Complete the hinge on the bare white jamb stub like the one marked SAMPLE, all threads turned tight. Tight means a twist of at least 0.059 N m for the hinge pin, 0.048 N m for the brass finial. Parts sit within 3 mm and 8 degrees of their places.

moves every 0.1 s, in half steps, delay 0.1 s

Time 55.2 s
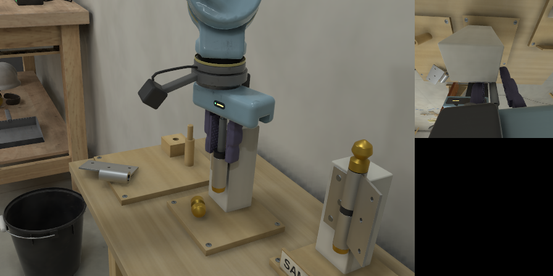C526 R507570385500600501570501428026e440481359

R500484500
R500470500
R500458500
R500446500
R498440501500502500500
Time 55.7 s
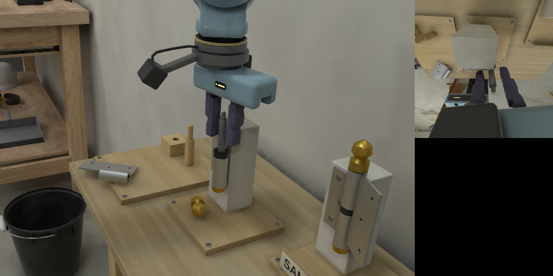C526 R507562385501600501570501428026e438479358

R492444508500510500500
R481456517498520501504
R469478531499530502500
R455502542500538500520
R444530553500544500500
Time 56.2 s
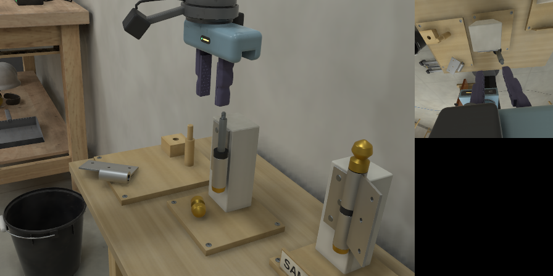C526 R502551389500600501556501417032e432475359

R435552561500548500525e467498545
R433568562500548500500
R436572559498546499516
R441578554498544499500
R444580553500544500500
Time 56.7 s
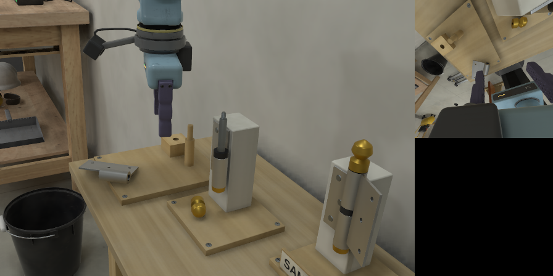C526 R485567405500600500516500401071e424475370

R453572543500540500500
R464560532500532500500
R476544520500522500500
R487528511500514500500
R495512505
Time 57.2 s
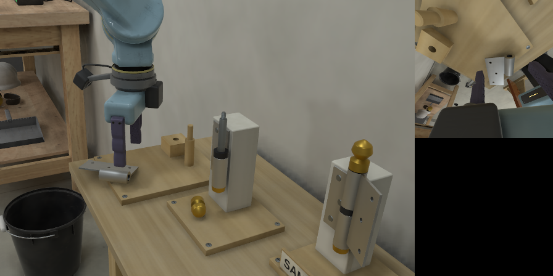C526 R475583414500600500486500401071e421481382

R499504502500502500500
hold
hold
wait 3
R500506500
R500516500502500501500
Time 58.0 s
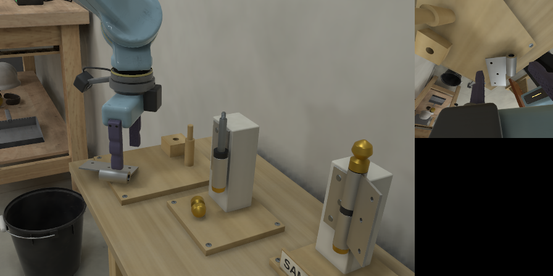C526 R475584415500600500484500401071e421482383

R500526500
R500530500
R500530500
R500526500
R500516500
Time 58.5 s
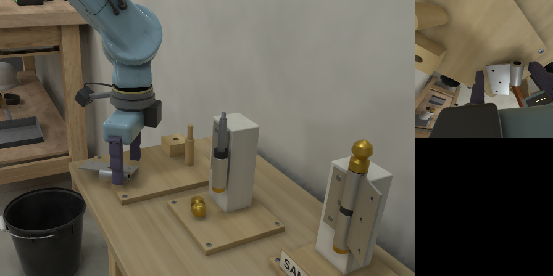C526 R475592415500600501484501401071e424484384

R500508500500500500489
R499504496
R498502491
hold
hold
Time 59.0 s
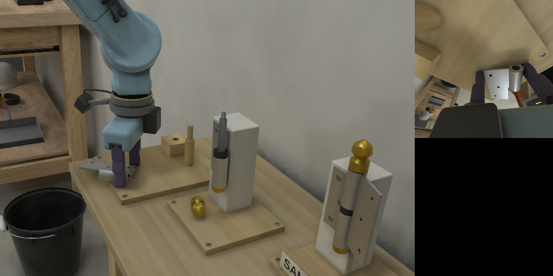C526 R475593414500600501484501401060e425485385

hold
R500500500500500500460
R500500500500500500460
R500500500500500500490
R500500500500500500490
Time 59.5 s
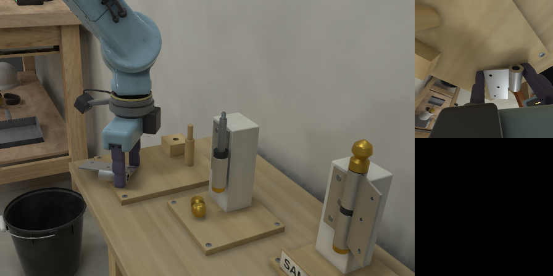C526 R475593414500600501484501401059e425485385

R500500500500500500490
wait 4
R500494500
R500486500
R504474499504496495500
R509462496508492486500
R517446490515486475500
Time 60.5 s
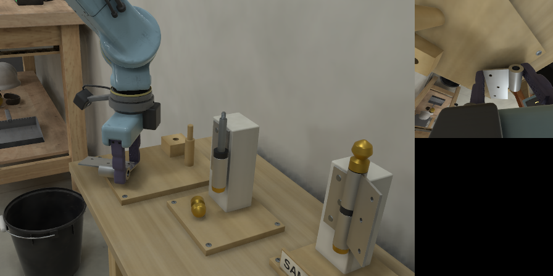C526 R475590414502600502485502401059e424483383

R527434487520480464500
R537424479524476451500
R540424476524474444500
R540428474521476446500
R538436475517480453500
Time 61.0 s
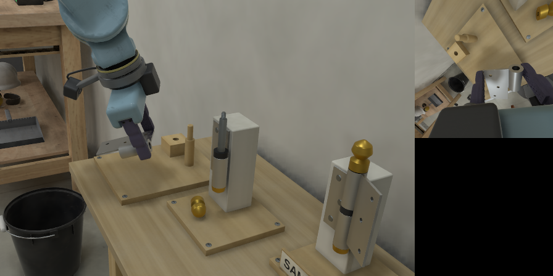C526 R483573409536590524509522403059e415470367

R537440477517482455500
R541434472516482448500
R544428469516482440500e500488448
R543430470515482438500
R538438475513486439500
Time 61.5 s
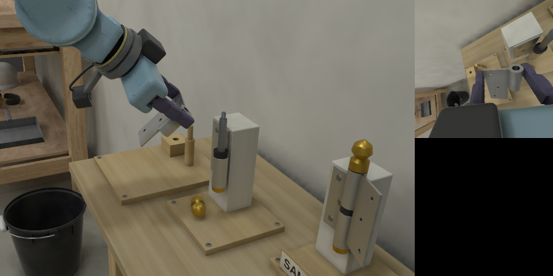C526 R494555402567559544538524411059e415465348

R534446474512490441500
R529458477512492443500
R526472480510494449500
R521484485508496457500
R511494489505498468500
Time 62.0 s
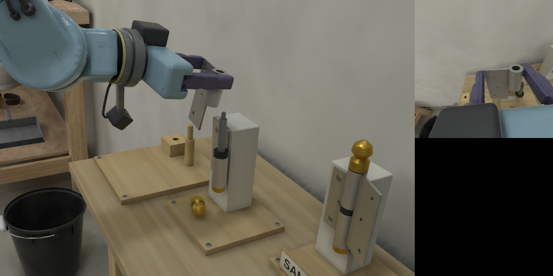C526 R503542395582514556555507417059e422467347

R506502493503500482500
R502506499502500492500
hold
hold
hold
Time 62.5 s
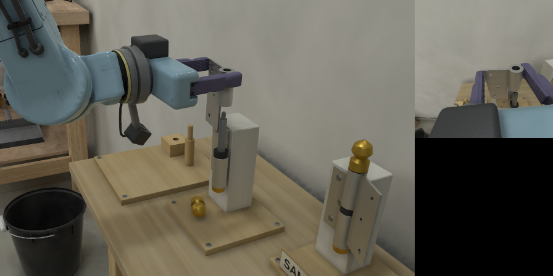C526 R505542394583500556556501417059e429471348

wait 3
R500500500
R501504498499500498500
R499506498
R499508498498500499500
R499510498
R501510498
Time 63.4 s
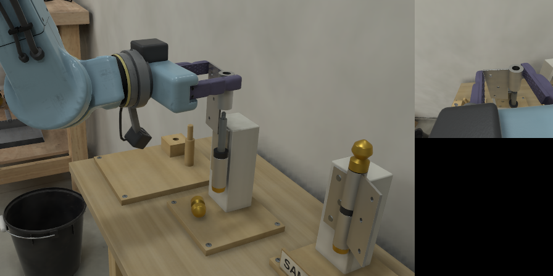C526 R504543393583500556556500417059e430471348

R501510498
R498510499
R500512500
R500510500
R500510500
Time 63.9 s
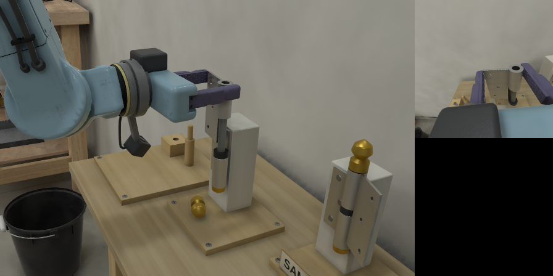C526 R504547393583500556556500417059e432473349

R500510500
R500510500
R500510500
R500510500
R500510500
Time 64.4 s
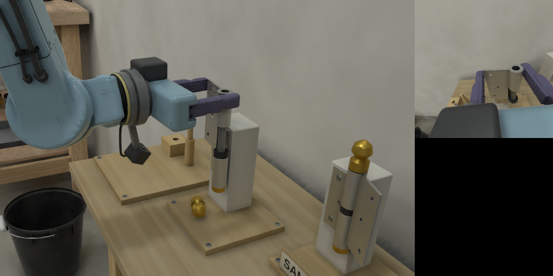C526 R504549393583500556556499417059e435475350

R500510500
R500510500
R500510500
R498510499
R500510500
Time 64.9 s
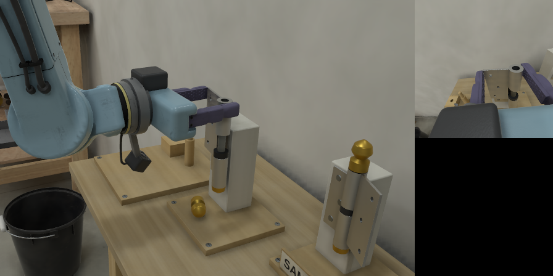C526 R505552393583500556556500417059e437476350

R500510500
R500510500
R500512500
R500510500
R500510500
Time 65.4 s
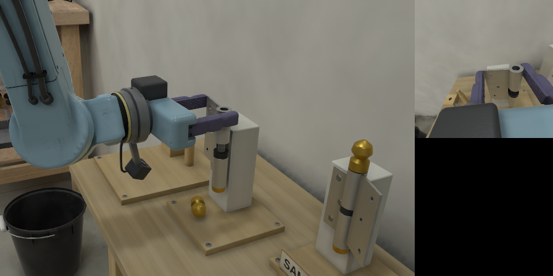C526 R505555393583500556556499417059e440479351

R500510500
R500510500
R500510500
R500508500
R500504500
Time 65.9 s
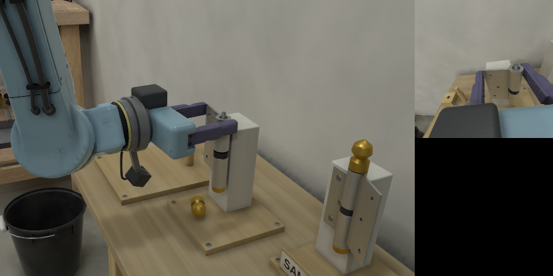C526 R505558393583500556556499417059e443481352

hold
hold
R500502500500500500510
R498502501500500500508
R497502503
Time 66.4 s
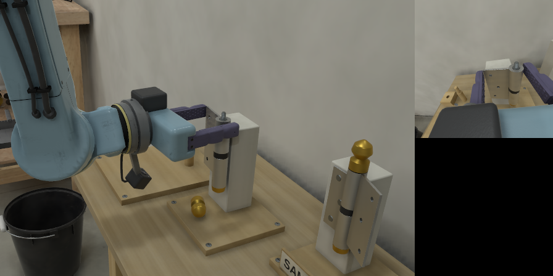C526 R505559393583499556556499417067e443481352

hold
R499500502
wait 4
R495500496
R489498493499500502500
R485496488493500509500
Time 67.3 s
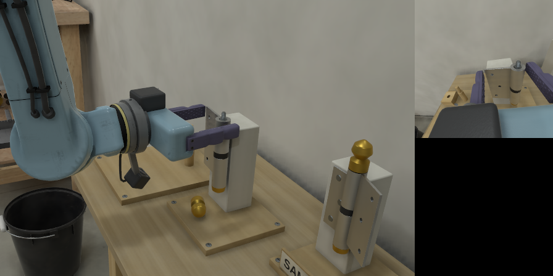C526 R504559393583500556556499417067e443481352

R483492485489500516500
R487490488483500524500e433454494
R490490491479500532500e422450491
R494488492476500533500
R500492492476500533500
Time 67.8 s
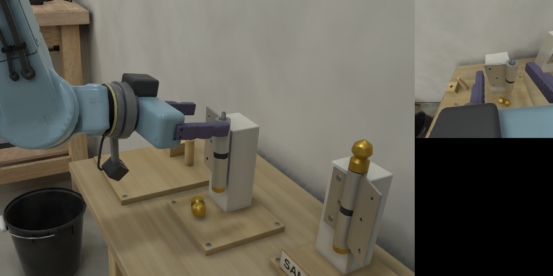C526 R500557391581521555557500418067e430472350

R503494497476500533500
R503494497476500533500
R503496497482500528500
R503500497486500521500
R502502499487500517500
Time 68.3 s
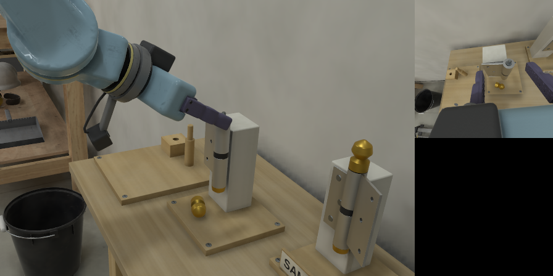C526 R500555389570553548557500418067e418465345

R501500498489500516500
R501500498489500516500
R503500497489500516500
R502502499489500516500
R502500499489500516500
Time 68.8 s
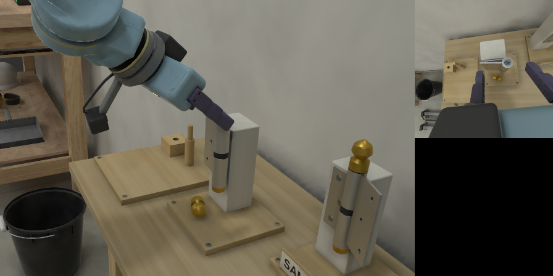C526 R501555389561567542557500418067e418464340

R502500499489500516500
R505500495489502516500
R502500499489500516500
R502500501489498516500
R502502499489500516500
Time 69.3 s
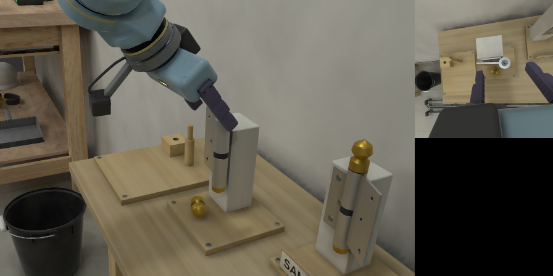C526 R502555388550579534557499418067e426467328

R502502499488500515500e519510499
R500502500487500517500
R501506498482500528500e529516514
R504512493472500540500e541524532
R503512497469500543500e545528548
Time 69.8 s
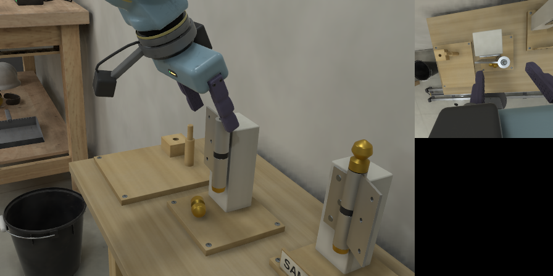C526 R502556387534591523557500418067e432471327

R501514496472500542500e547532546
R499514496478500533500
R499512498483500522500
R498506499490500514500
hold
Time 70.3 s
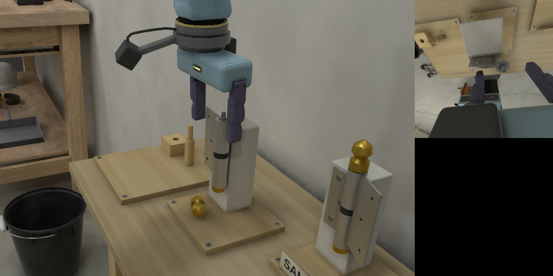C526 R502559386502600502557500418067e443478337

hold
hold
R500494500
R501484498
R500466500
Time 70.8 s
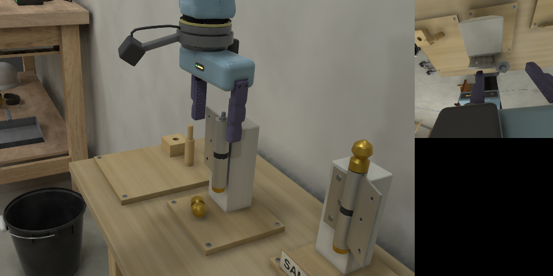C526 R502558386500600500557500418067e444479338

R502452501
R502438501502504501500
R501430498506512502500
R502430494511526505500
R505436491516538509497
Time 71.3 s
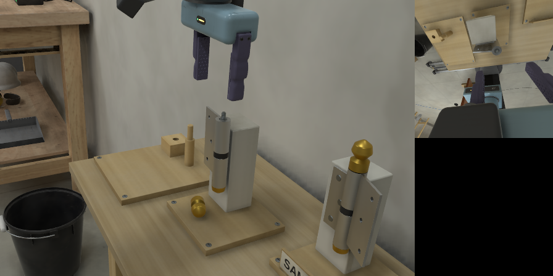C526 R502543386499600504551504414067e440476337

R508454488521550514500
R509470484526560520490
R510494480529564523500
R508510477528566526491e505504460
R509528475526566532500
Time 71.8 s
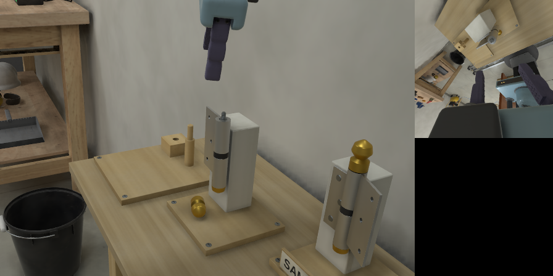C526 R504535382491595528500529404054e437474331

R511542474525564536491
R511552474524562540500
R511560476523560544490
R511570476522556548500
R508580477521554551494
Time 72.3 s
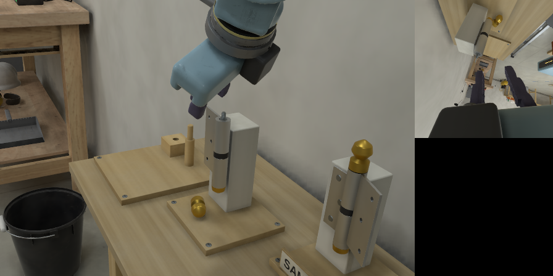C526 R507548376483581557436535431032e443478322

R508590479521552553500
R507596483520548555500
R505600491518540555500
R500604500515534552500e560576471
R497590512510526540500
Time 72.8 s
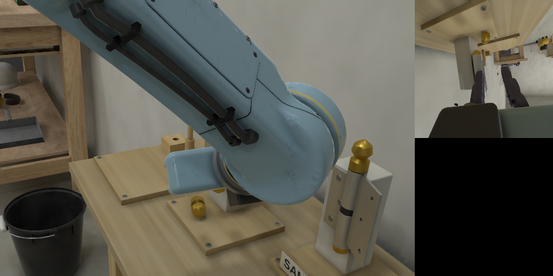C526 R509573371477558579404501472029e457493313

R496574515509518529500
R495548519506510516500
R496528513502506507500
R497512510499502502500
hold
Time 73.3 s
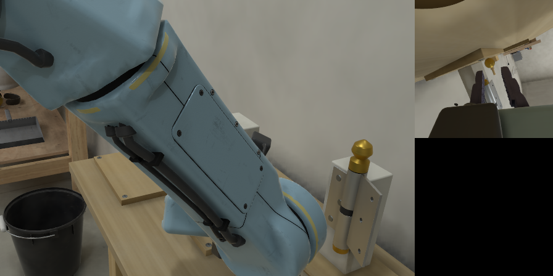C526 R508588375477548584403483484029e466506311

hold
hold
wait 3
R498502506496504499500
R496504513492506498500
R494508523494506498500
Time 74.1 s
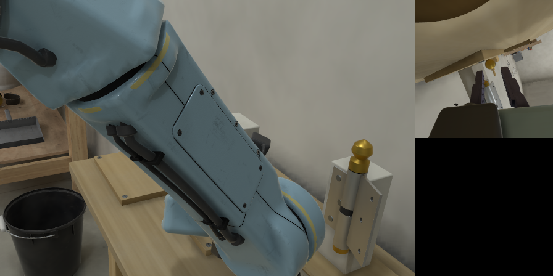C526 R508588376478550584403483485029e466505312

R494512523496504499500
R495510517
R497506512500500500493
R496504505
R496500501
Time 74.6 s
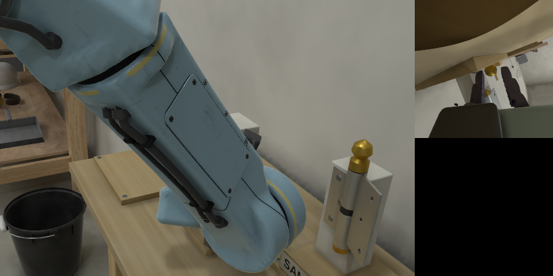C526 R507590381481553583402483488027e466504315

R496498499
hold
hold
R500500500500500500479
hold
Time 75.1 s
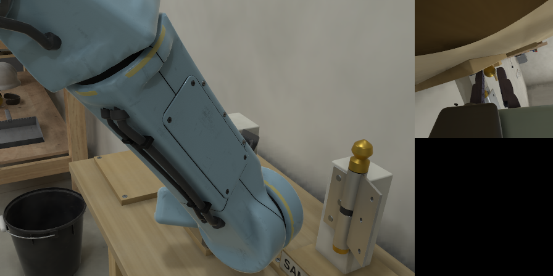C526 R506590381481552583402483488022e466504315

hold
hold
hold
hold
R500494500
R501488498
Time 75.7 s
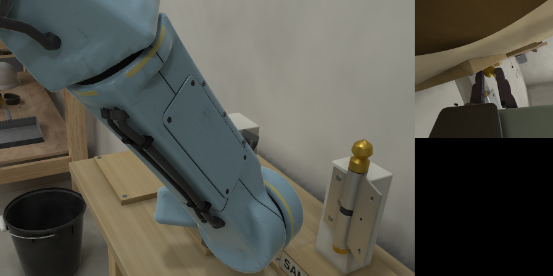C526 R506590381481552583402483488019e466504315

R502478492
R504470485
R506462472501500498500
R508458463501498498500
R510456457499494489500
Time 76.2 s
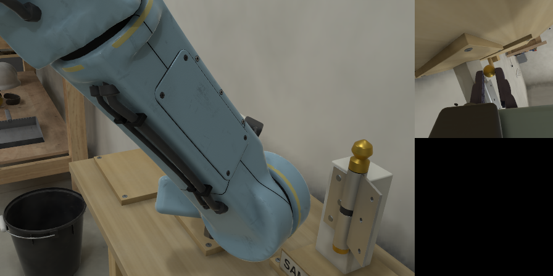C526 R507584378481552583402484488019e463500314

R511454460500490479500
R508450471499482466500
R507446481498476454500
R503444497497470443500
R499444504495464436500e458460495
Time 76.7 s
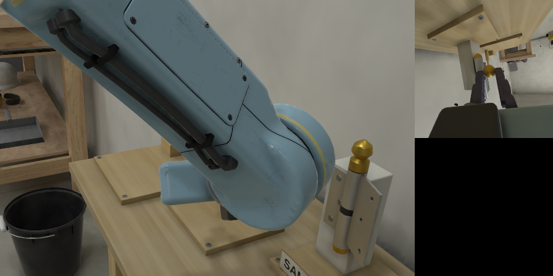C526 R509571369484558580403508475019e455492310

R499446510493462436500e459462497
R499446512492460438500
R498448516490458439500
R497450518489458441500
R497452518487456441500
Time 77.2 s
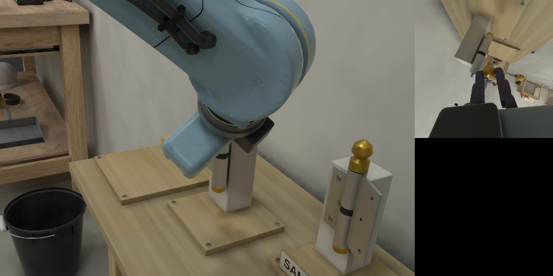C526 R509556371495570572439554443019e445481310

R497454518485454440500
R497456518485454442500
R497458518484452446500
R497460518481452447500
R499466518479452447500
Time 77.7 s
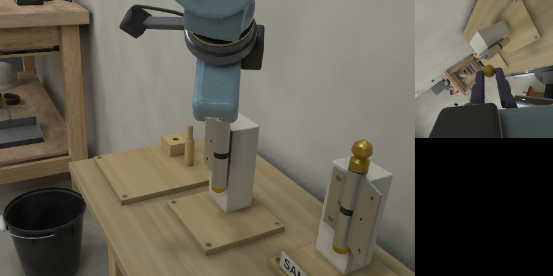C526 R508544376507578562503562421019e436474314

R497470518479450449500
R497476518476448450500
R498486516475448454500
R498496514475450456500
R499512510478456461500
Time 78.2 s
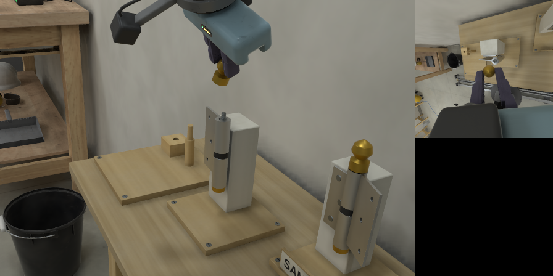C526 R507537381519584550564529428019e430470317

R498524508481466470500
R498532506486476482500
R499534502491486489500
R500528500495494495500
R500518500
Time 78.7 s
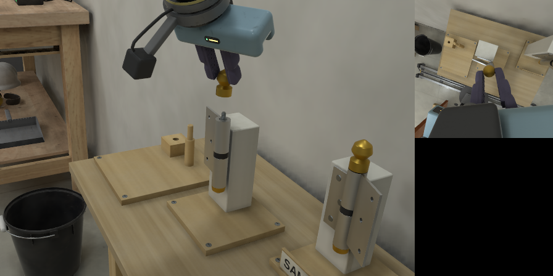C526 R507543383526586543586500448019e430470319

hold
hold
hold
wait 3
R500502500
R500504500501500498500
